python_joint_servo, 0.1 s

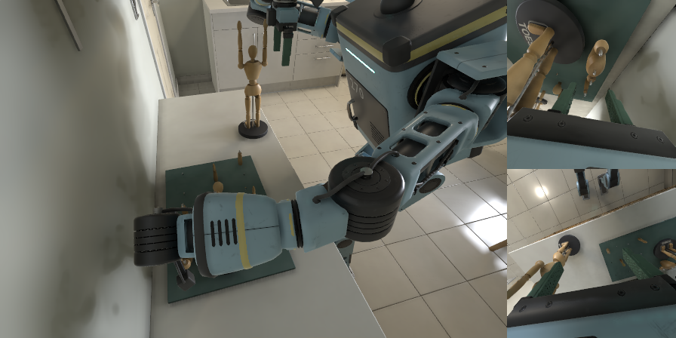R joints 122 28 -60 120 -67 115 -81, 349 -110 371, 0 0 -100, 0 100 0, 110. L joints 108 36 -94 43 -54 74 96, 662 302 123, 7 -56 -83, 99 12 0, 54. Torso joints 419. Base. Camera 530 634 629, -9 -72 -69, -99 13 0
right.servo_j([2.133, 0.488, -1.046, 2.087, -1.161, 2.007, -1.421])
right.gripper.move(0.110)
left.servo_j([1.881, 0.636, -1.635, 0.756, -0.934, 1.288, 1.671])
left.gripper.move(0.054)
torso.move(0.419)
base.move(0.000, 0.000, 0.000)

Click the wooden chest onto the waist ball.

left.servo_j([1.843, 0.618, -1.625, 0.718, -0.923, 1.272, 1.642])
